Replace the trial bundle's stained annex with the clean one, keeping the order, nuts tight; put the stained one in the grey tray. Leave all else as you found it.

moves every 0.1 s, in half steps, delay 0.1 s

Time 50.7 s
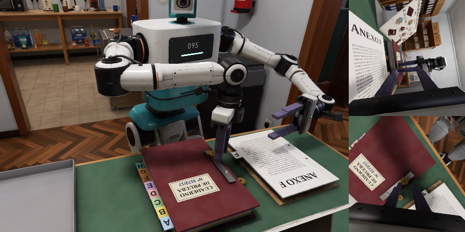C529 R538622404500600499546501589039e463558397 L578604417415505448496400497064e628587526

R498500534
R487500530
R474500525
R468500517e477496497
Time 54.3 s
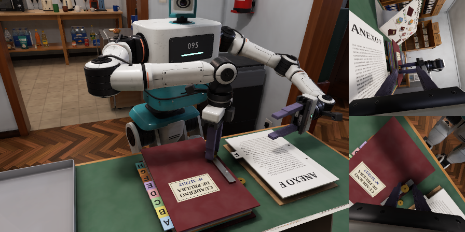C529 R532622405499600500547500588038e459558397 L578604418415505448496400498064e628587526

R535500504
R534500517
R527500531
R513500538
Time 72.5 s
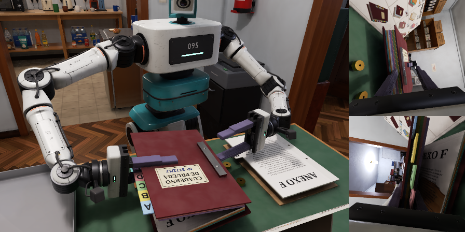C529 R502613380594512531489599497028e402572417 L534608394416505446495400498064e610604504

L522496514503500497500
L533494514506500493500
L537494514507502490500
L534494513506502489500
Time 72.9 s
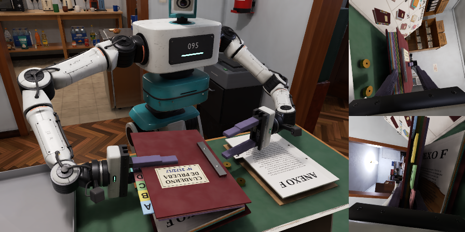C529 R502613380594512531489599497028e402572417 L538607396416509446492400495064e613602506

L526494510505502491500
L514496507
hold
L499498503500500500500
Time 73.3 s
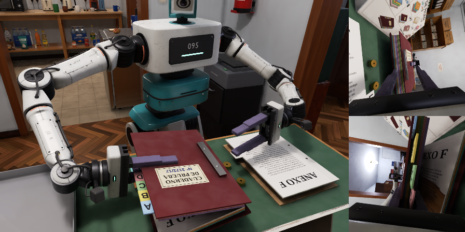C529 R502613380594512531489599497028e402572417 L544607398416516448486401492064e616597507

hold
hold
hold
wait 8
R508478503
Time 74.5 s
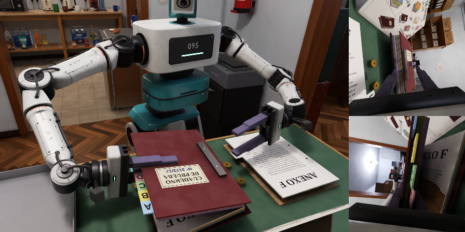C529 R502613380594512531489599497028e402572417 L544607398416516448486401491064e616597507

R512480508501498488500
R517482514
R521486517501496488500
R520488515502496490500
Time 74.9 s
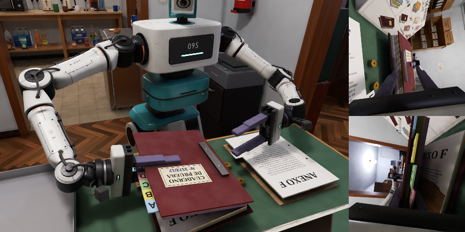C529 R504614382593514533487599496028e403572417 L544607398416516448486401491064e616597507

R520490515502498490500
R520492515501498488500
R520492515501498488500
R518492511
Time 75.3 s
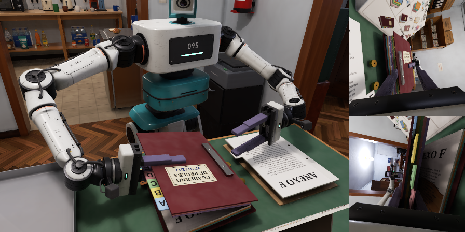C529 R508617385592519535482598493028e404573415 L544607398416516448486401491064e616597507

R515492509502500486500
R512492508502500486500
R510496507
R509494505502502486500
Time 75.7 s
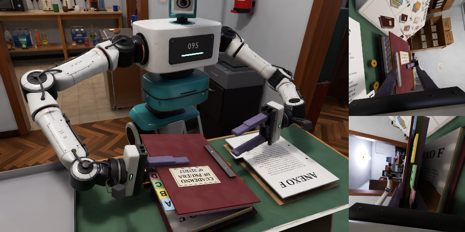C529 R510620386591521536481598493028e405574415 L544607398416516448486401491064e616597507

R509492505502502486511
hold
R506484504
hold
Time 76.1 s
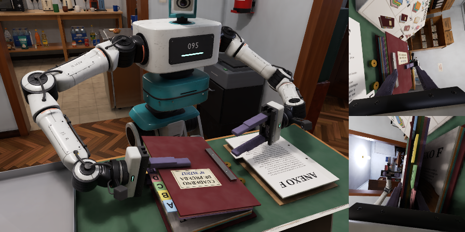C529 R510620386592519535482598492041e405574415 L544606398416516448486401491064e616597507

hold
R501496502504500489500
R499498503504500489500
R499502503504502489500
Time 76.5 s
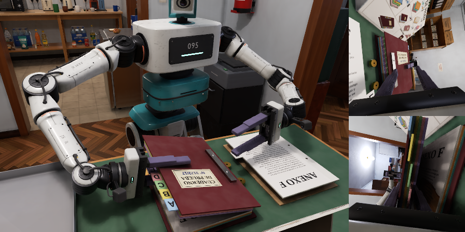C529 R510620386592515536487599494041e406575415 L544607398416516448486401491064e616597507

R497504503504502489500
hold
hold
hold
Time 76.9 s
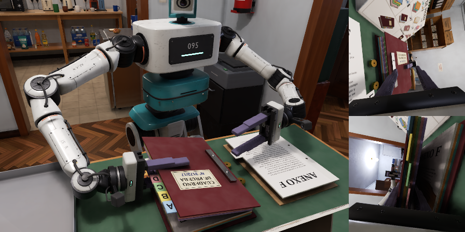C529 R510621386593510535491599496041e406577415 L544607398416516448486401491064e616597507

R499502503
R499506503500500500500
R499508503
R498506501500500500500
R498508501
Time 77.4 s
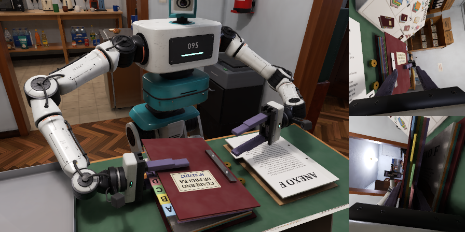C529 R510622386593511535490599495041e407577414 L544607398416516448486401491064e616597507

R498506501500500500491
R498504501
R498502501
R498504501
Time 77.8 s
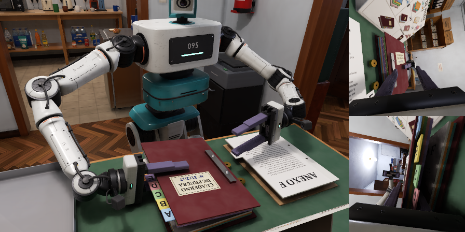C529 R509624386593512535489599495040e407578414 L544606398416516448486401491064e616597507

hold
R498498501497500499467
hold
hold
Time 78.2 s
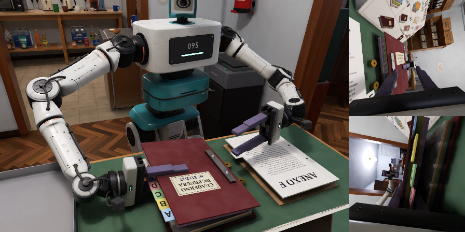C529 R509626386593512535489599496028e407579414 L544606398416516448486401491064e616597507

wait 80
R500490500499498498500
R501486502498498496500
R501484502500500496500
R501482502501500493500
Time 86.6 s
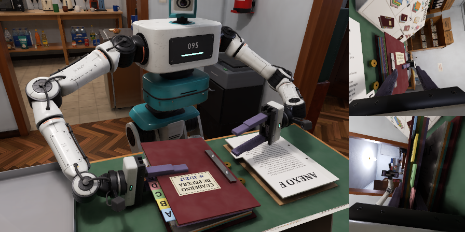C529 R509625386593513535488599495028e407578414 L544607398416516448486401491064e616597507

R501480502
R501480502502500490500
hold
hold
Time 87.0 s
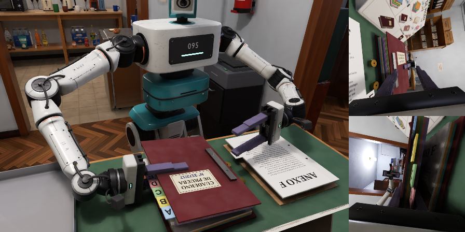C529 R509623386593512535489599495028e407578414 L544606398416516448486401491064e616597507

hold
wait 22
R501484502
R501476502
R501470502501498493500
